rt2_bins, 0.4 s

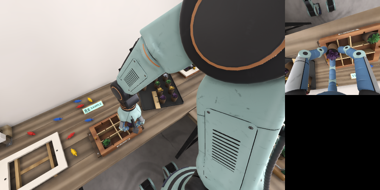R 311 67 88, -1 0 -100, 67 74 0, 32, tips 0 -25 147, 21 13 147, -20 12 146. Base. Camera 39 171 657, 53 -33 -78, -52 -85 0

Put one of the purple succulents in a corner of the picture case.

0 129 127 110 128 128 128 224 128 128 128 128 128 128 128 128 128 128 128 128
